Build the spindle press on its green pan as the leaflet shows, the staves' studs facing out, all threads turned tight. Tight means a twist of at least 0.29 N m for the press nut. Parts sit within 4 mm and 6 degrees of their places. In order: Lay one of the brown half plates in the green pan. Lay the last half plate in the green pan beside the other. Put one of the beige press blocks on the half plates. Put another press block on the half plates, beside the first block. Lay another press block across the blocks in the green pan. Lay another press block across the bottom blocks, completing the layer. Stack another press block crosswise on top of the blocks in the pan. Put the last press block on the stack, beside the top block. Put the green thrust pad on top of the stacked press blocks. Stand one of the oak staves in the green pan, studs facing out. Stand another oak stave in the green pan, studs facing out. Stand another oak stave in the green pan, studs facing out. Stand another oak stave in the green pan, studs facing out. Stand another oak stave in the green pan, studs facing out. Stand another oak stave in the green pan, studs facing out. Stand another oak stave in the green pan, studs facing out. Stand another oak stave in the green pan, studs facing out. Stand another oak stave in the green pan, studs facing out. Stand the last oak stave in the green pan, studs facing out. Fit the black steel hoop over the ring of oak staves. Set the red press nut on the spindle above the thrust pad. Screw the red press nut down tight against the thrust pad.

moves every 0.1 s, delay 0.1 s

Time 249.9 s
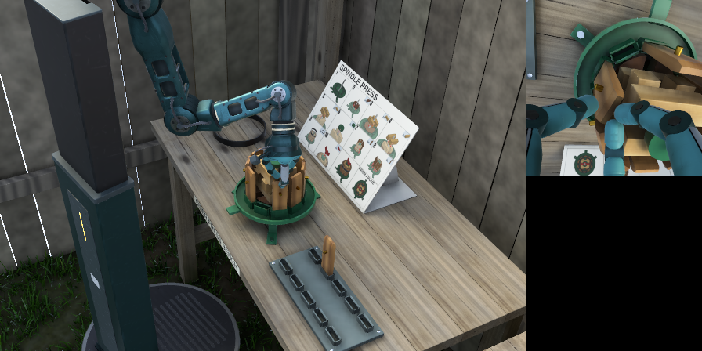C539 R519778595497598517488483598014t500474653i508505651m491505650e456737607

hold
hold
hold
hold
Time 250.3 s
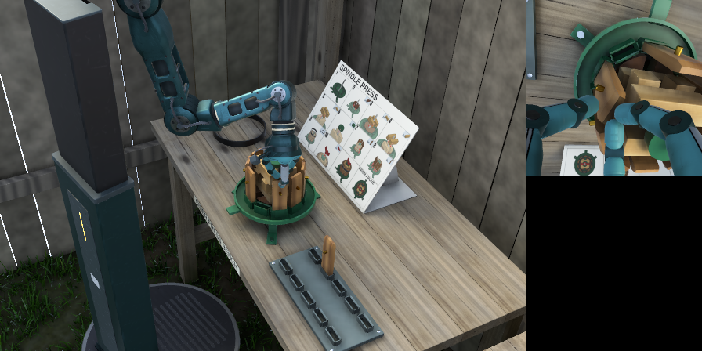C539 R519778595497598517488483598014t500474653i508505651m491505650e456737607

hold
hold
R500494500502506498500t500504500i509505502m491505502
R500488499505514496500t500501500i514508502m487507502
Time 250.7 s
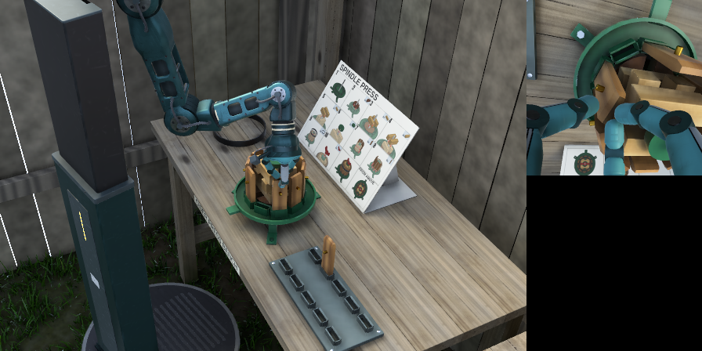C539 R519778595497598517488483598014t500474653i508505651m491505650e456737607

R503490496509527491500t500499500
R506497492513539487500t500498500
R509501487514545486500
R513503483515547487500
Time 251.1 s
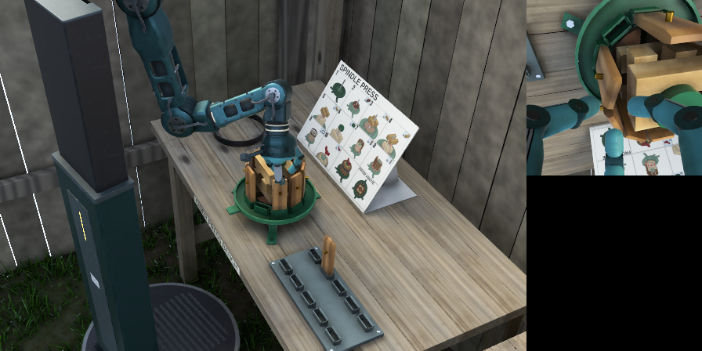C539 R521775593518595527521470593032t500475653i521512652m479512652e453737605

R516504481515548488500
R517506480515549490500
R516508479516549493500
R516508479517549496500
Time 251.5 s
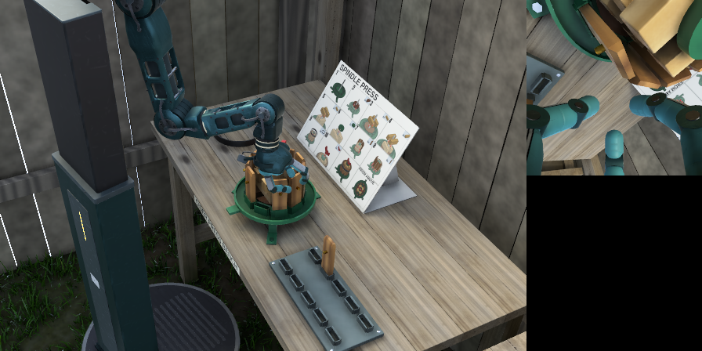C539 R529776586552582521566445550034t500475653i522513653m478513652e451738604

R515509478517549498500
R514509478518549500500
R513508477519549501500
R512507477519548503500
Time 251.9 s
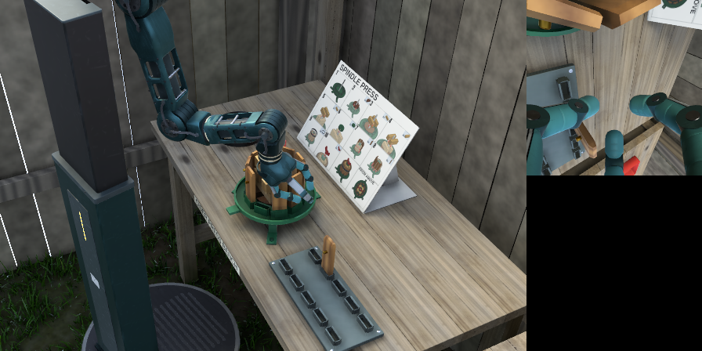C539 R535780576563578499576438480034t500475653i522513653m478513652e454737601

R511506478520548504500
R511505478520548504500
R510504478521547504500
R510502479522547505500
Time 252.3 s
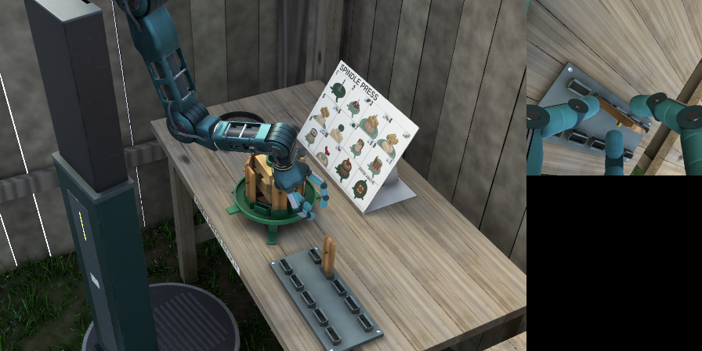C539 R540783566551584481541456420034t500475653i522513653m478513652e461735595

R509501479522547505500
R509501479522546505500
R508501479522546504500
R508501479522546504500
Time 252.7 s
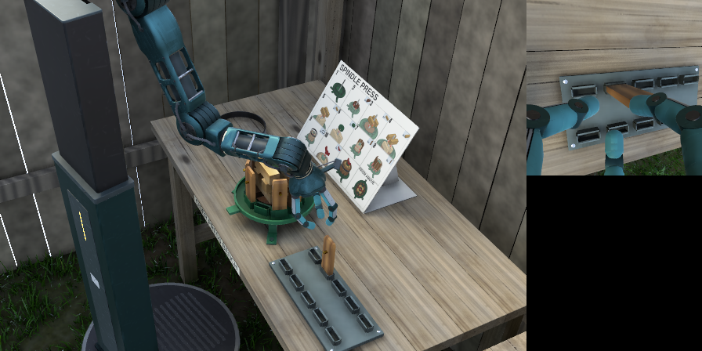C539 R544784557530593482479488403034t500475653i522513653m478513652e468731588

R507501480523545504500
R507501481522542503500
R506502485518534503500
R504502489513525502500
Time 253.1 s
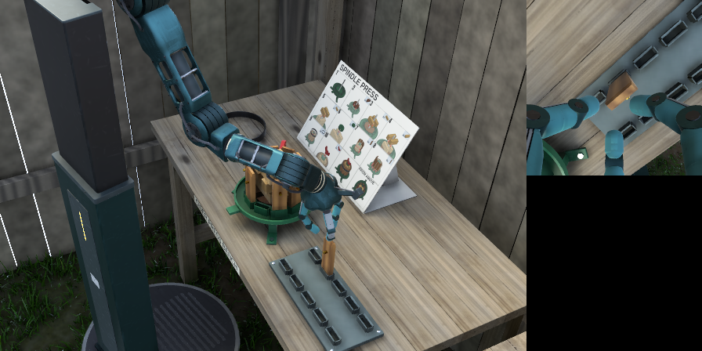C539 R547784548517598499423513437034t500475653i522513653m478513652e472726580

R502500494507514500500
hold
R500500501500500500500
hold
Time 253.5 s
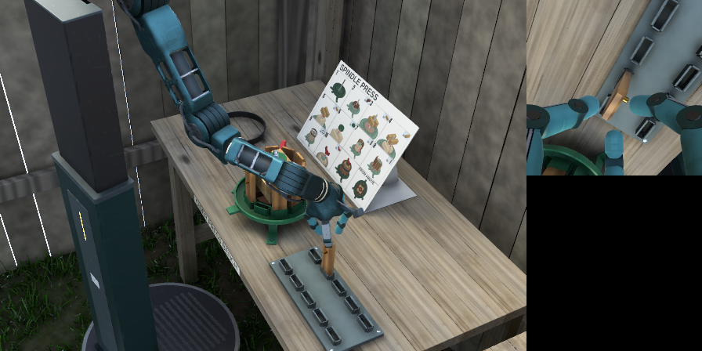C539 R548785546517598508411518459034t500475653i522513653m478513652e473725577

hold
R499509500
R499518501499499500500
R500518501
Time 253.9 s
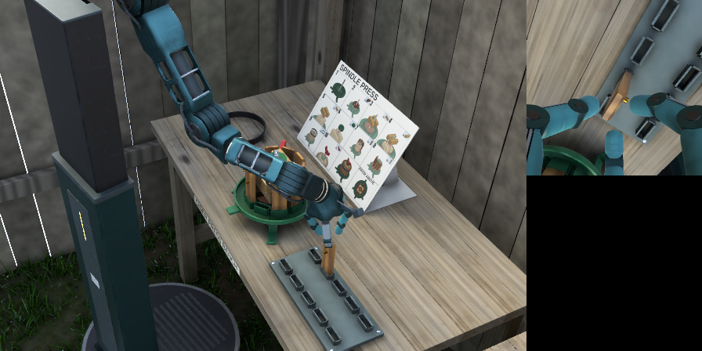C539 R548786546516598508411518458034t500475653i522513653m478513652e474725577

R500513500
R500507500
hold
R500500500
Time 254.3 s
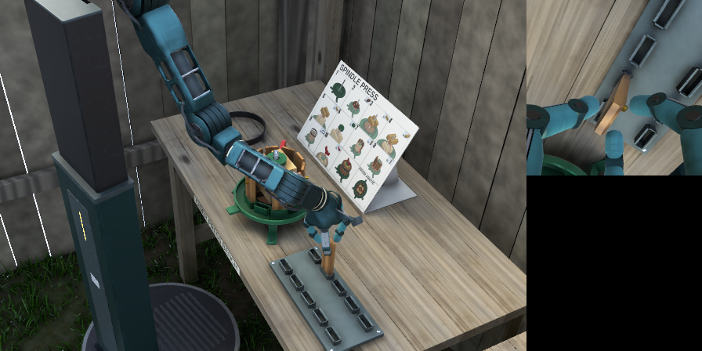C539 R548792546516598507411518458034t500475653i522513653m478513652e474724577

hold
Rt500504502i496498501m504498501
hold
Rt500504502
Rt500508499i496498500m504498500
Rt500509498i495497500m505497500
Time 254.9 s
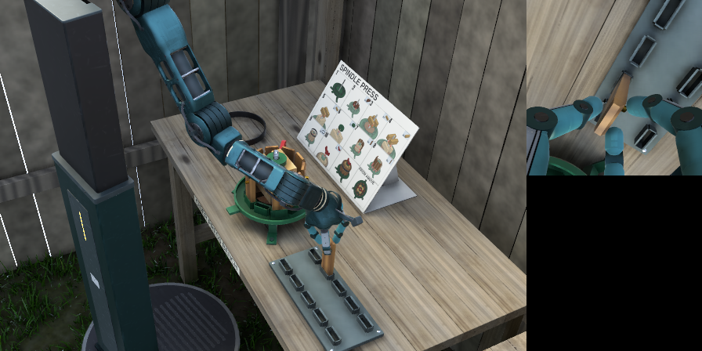C539 R548792546516598507411518458027t500478655i519511654m481511653e474724577

Rt500508498i495497499m505497499
Rt500508498i495497499m505497499
Rt500511496i494496498m506496498
Rt500512495i493496498m507496498
Rt500514493i492496497m507496497
Rt500515492i492495496m508495496
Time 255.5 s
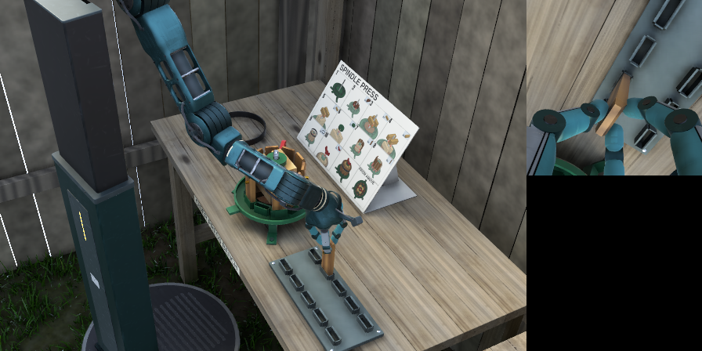C539 R548792546516598507411517458017t500485654i516509654m485509654e474724577

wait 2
R501490500
R500480501
R496477505498497499500
R489479512496493499500
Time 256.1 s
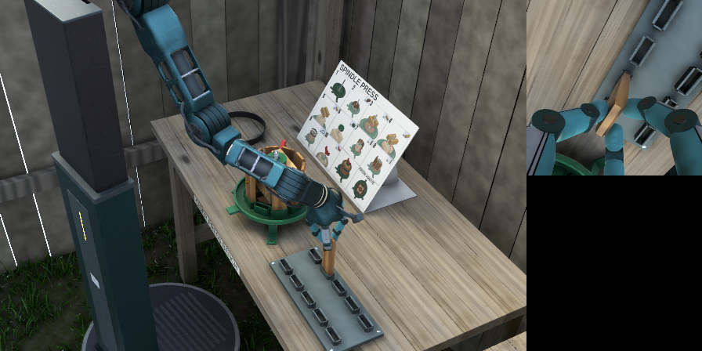C539 R548788546516598507411517458017t500485654i515509654m485509654e474725577

R476483526498489500500
R463485539499485502500
R455487546500483503500
R453487549500483504500
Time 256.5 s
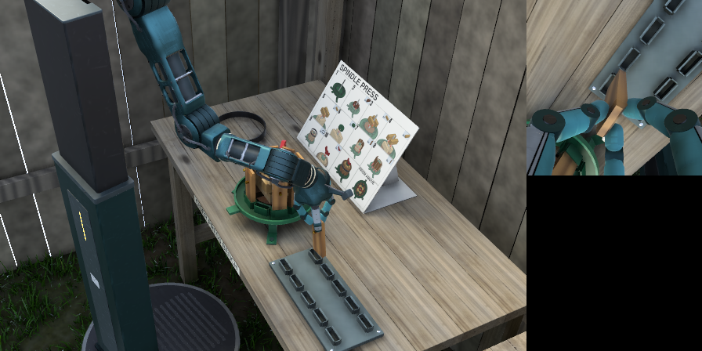C539 R539780556515599505419516444017t500485653i515509654m485509654e465731585

R453488550500483504500
R454489549500483504500
R457491547501483505500
R463494543501485505500
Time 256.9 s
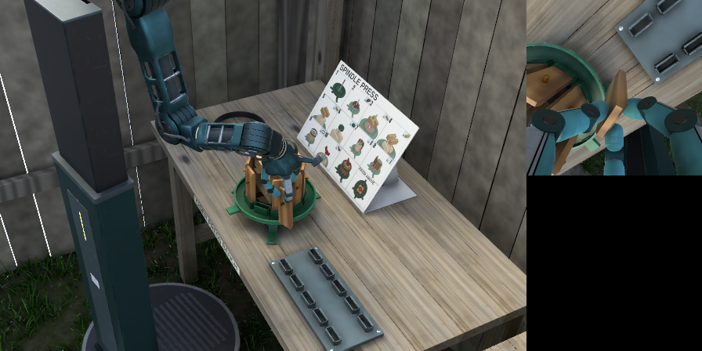C539 R518775577509599507434511425017t500486653i515509654m485509654e451737598

R473498536500487503500
R483501528500489500500
R493501515500493499500
hold
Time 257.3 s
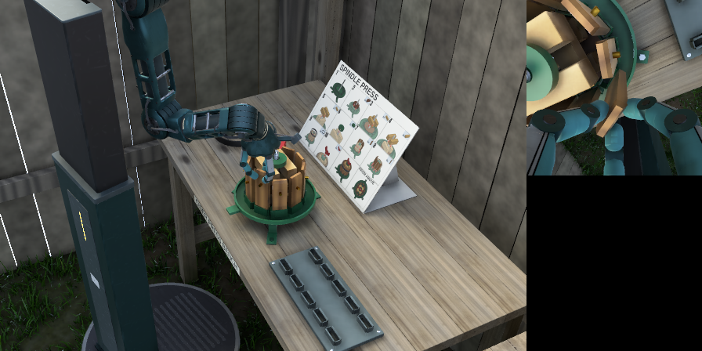C539 R506774592504600507450509414017t500486653i515509654m485509654e442739606

R500500500
hold
R500501501
R502502504
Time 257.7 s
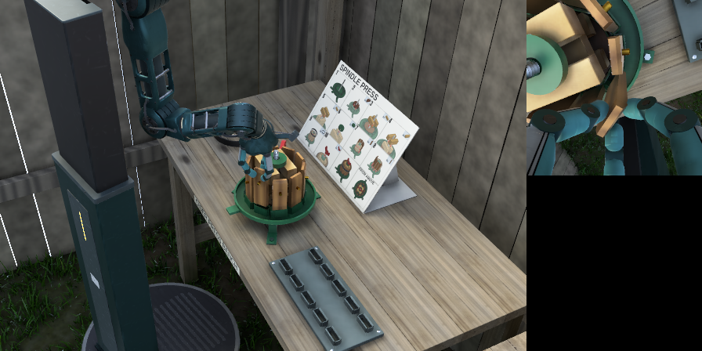C539 R506774593505600508452509413017t500486653i515509654m485509654e441739606

R504502506499499501500
R504503505
R502503502
R501504501
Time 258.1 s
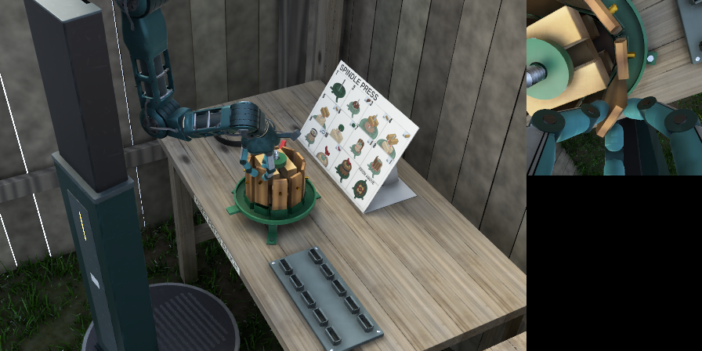C539 R507775595503600507453508412017t500486653i515509654m485509654e441739606

R500505500
R499507500
R499507500
R500506500
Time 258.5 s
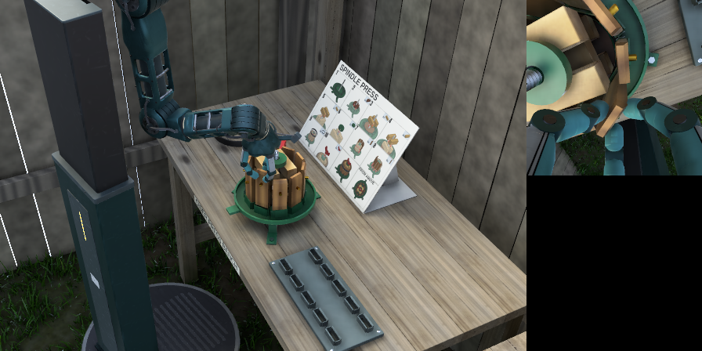C539 R507777595504600507453508412017t500486653i515509654m485509654e441739607

R501504500
R500502500499500500500
hold
hold
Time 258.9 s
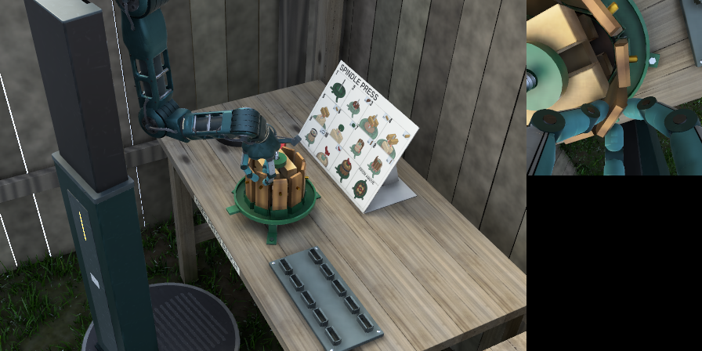C539 R507779595504600506453507412017t500486653i515509654m485509654e440739607

hold
Rt500501500i504502500m496502500
Rt500501500
Rt500501500
Rt500501499i504502499m496502499
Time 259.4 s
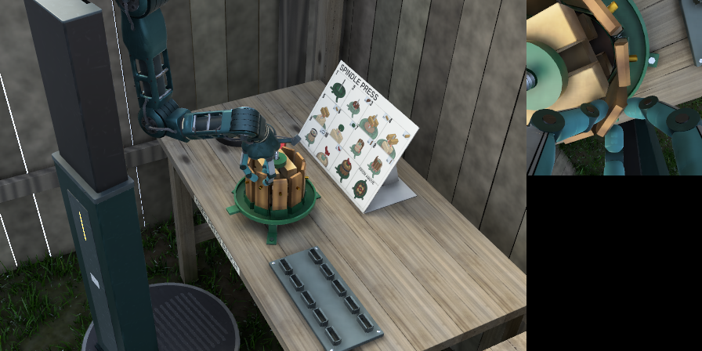C539 R507779595504600506453507412021t500484654i518510654m482510654e440739607

Ri504502499m496502499
hold
Ri505503501m495503501
Ri503502500
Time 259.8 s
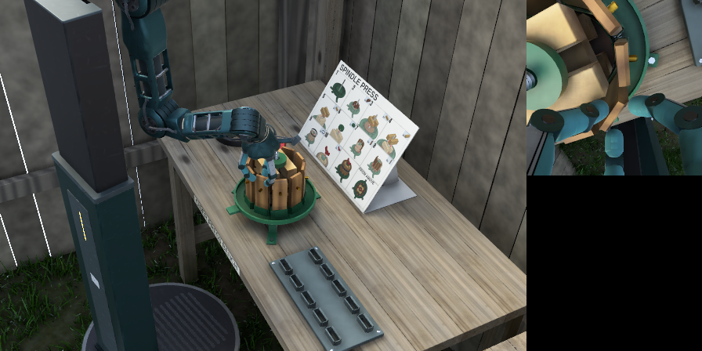C539 R507779595504600506453507412027t500485653i522513653m478512653e440739607

Rm498501500
hold
Rm500500499
hold
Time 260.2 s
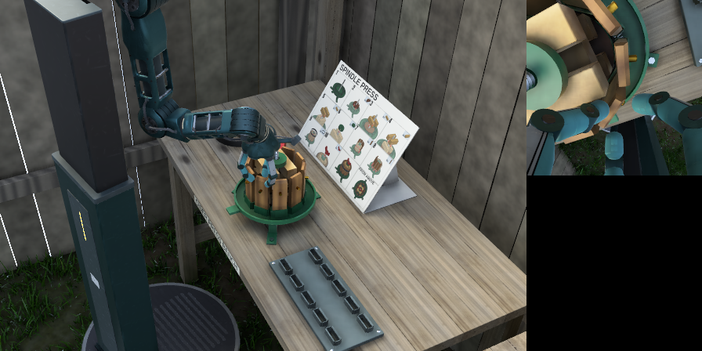C539 R507779595504600506453507412031t500485653i525514653m476514653e440739607

hold
hold
hold
hold
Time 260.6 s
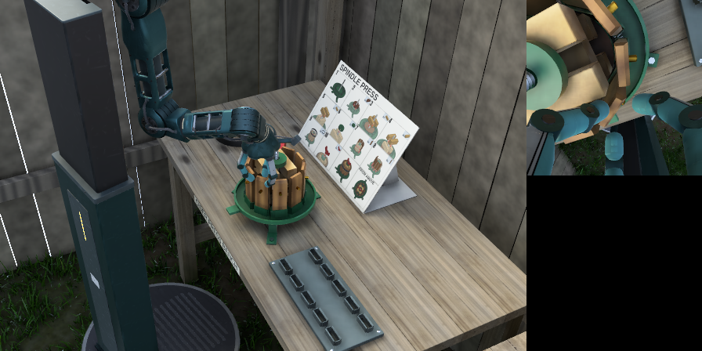C539 R507779595504600506453507412031t500485653i525514653m475514653e440739607

R500499500t500498500i498499500m502499500
R500492501498501498500t500488500
R499484505495501497500t500483500i503502500m496502500
R495482521493500496500t500480500i509505500m491505500
R491485540493499496500t500481499i514508499m486508499
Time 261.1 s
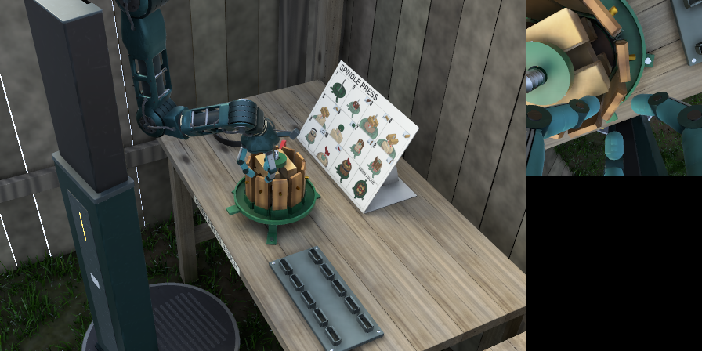C539 R507775597507600501452504412041t500472653i525514653m475514653e439739608

R487491554497497497500t500482499i516509499m484509499
R485497562501494498500t500482500i517510500m484510500
R485502564503493499500t500482500i517510500m483510500
R487505565505493499500t500482500i516509500m484510500
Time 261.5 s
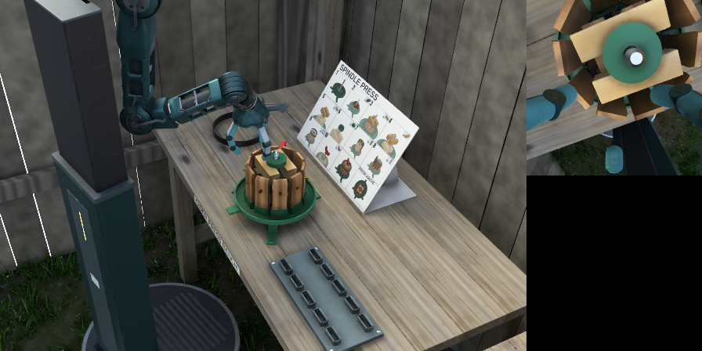C539 R501771621511599498457502410084t500449653i543525653m457525653e427738609

R489508565506493499500t500482500i516509500m484509500
R490512565507493499500t500483500i516509500m484509500
R490516564507494499500t500485500i516509500m484509500
R489520564507495499500t500488500i512507499m487507499
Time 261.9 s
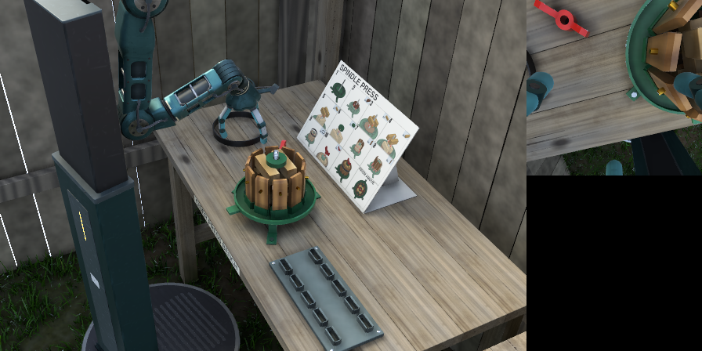C539 R496775648512599506467510406129t500427653i563536653m437536653e425738603

R489525562506496500500t500491499
R489530560504497501500
R491533558502497502500t500498500
R493535557501498503500
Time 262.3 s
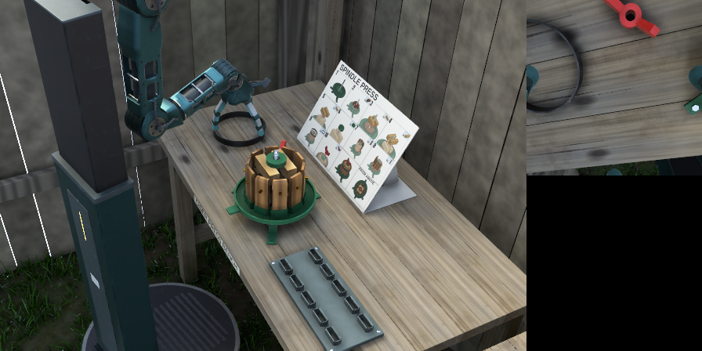C539 R491786674511599512472515405148t500416652i572542652m427542652e432739603

R496535555500499503500
R498534551498499504500
R499531546497499504500
R500528541496500503500
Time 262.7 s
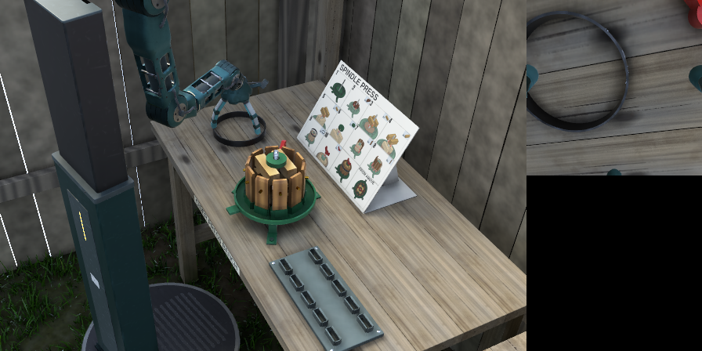C539 R489801697506599510473511404148t500415653i572542652m427542652e444738617

R500524535495500503500
R500520530495500503500
R500515523496501502500
R500510516497501502500
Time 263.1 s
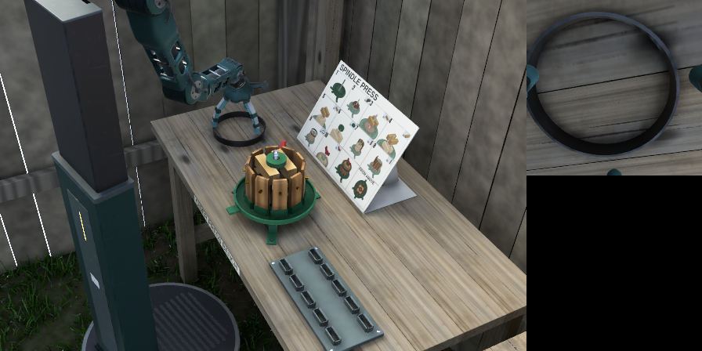C539 R488811711501600502473502404148t500415653i572542652m427542652e453733636

R500504508
R500501502
hold
hold
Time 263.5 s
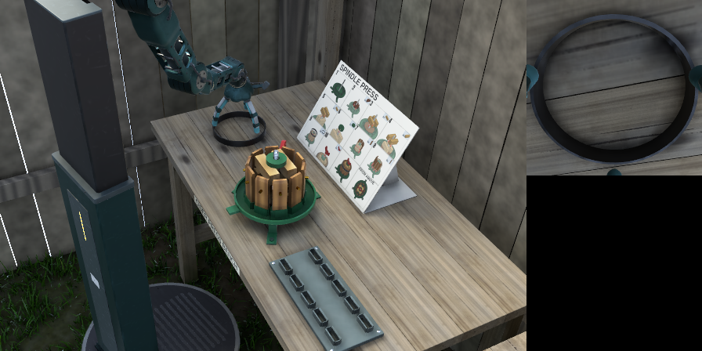C539 R488813714500600500472500404148t500415653i572542652m427542652e456730643

hold
Ri501501500
Rt500496498i504502499m496502499
Rt500488493i511506494m489506494
Rt500480487i517510489m483510489
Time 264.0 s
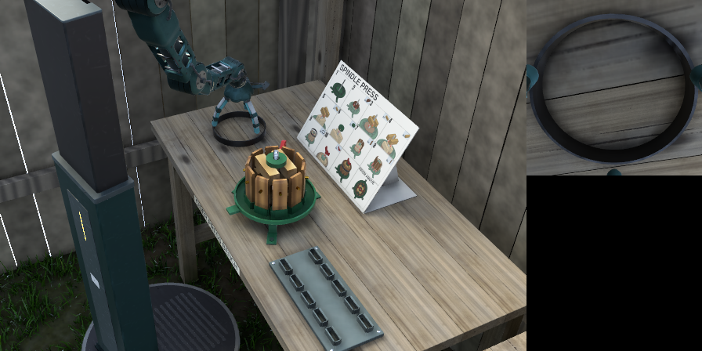C539 R488813714500600500472500404148t500415652i574543652m426543652e456730643

Rt500480485i518510487m482510487
Rt500486489i513508490
Rt500494494i507504494m493504494
Rt500499498
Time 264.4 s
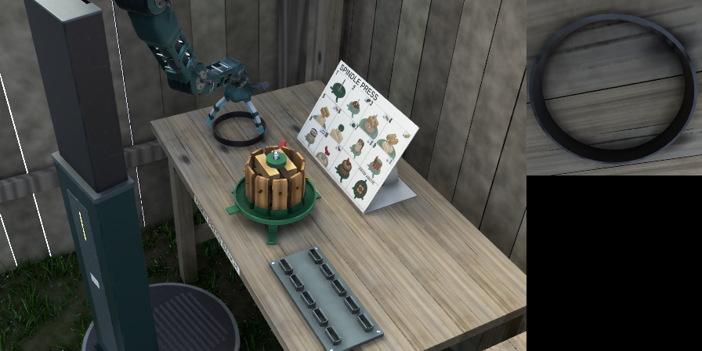C539 R488813714500600500472500404148t500392637i592553640m408553640e456730643

hold
R500501500
R500507500
R500514501
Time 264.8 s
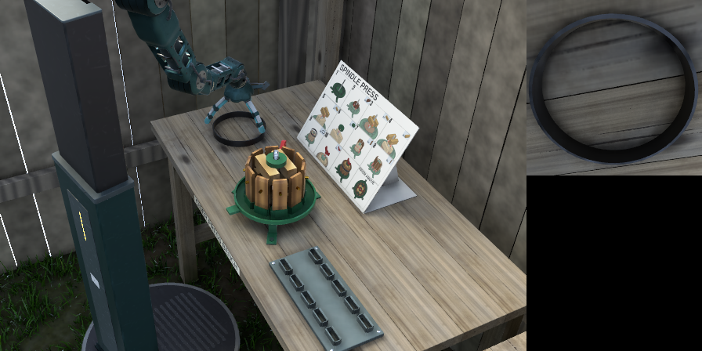C539 R488813714500600500472501404148t500391635i595555637m405555637e456730643

R500518501
R500518501
R500515500
R500510500
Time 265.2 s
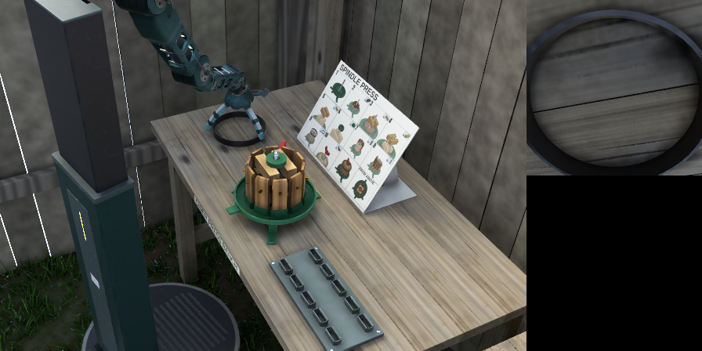C539 R488821714500600500472500404148t500391635i595555637m405555637e458727648

R500505500
hold
hold
hold
Rt500507506i494497503m506497503
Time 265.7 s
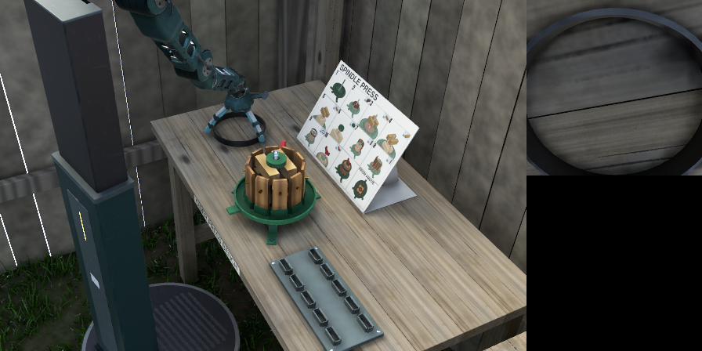C539 R488823715500600500472500404148t500391635i595555637m405555637e460724651

Rt500513510i489494507m511494507
Rt500513510i490494507m511494507
Rt500511508i490494507m510494507
Rt500497498i498499501m502499501
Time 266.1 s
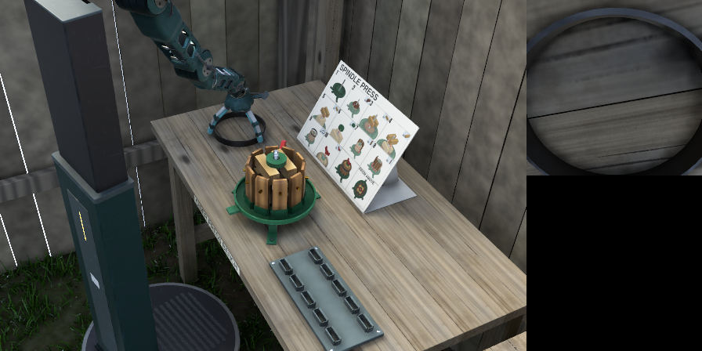C539 R488822715500600500472500404148t500402644i587550643m413550642e460724651

Rt500509503i481489509m518489509
Rt500524507i463479512m537479512
Rt500536510i449471511m551471511
Rt500534509i450471510
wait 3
